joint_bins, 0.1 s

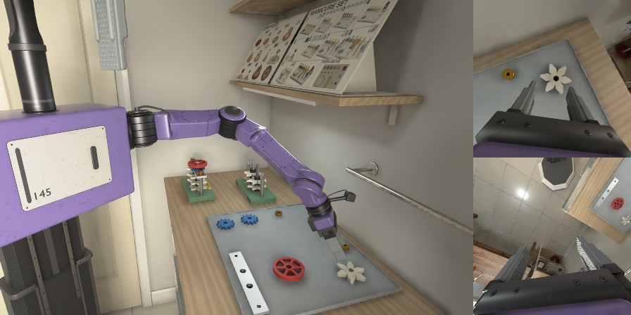R joints 157 -1 16 49 48 -140 67, 509 -166 581, 0 0 -100, 0 100 0, 94. L joints 96 60 59 79 62 49 34, 639 454 82, 48 13 -87, 27 -96 0, 58. Torso joints 832. Base. Camera 764 -285 572, -52 80 -30, 84 55 1

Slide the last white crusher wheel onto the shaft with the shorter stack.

128 128 128 128 128 128 128 255 127 127 128 127 128 128 128 159 128 128 128 128
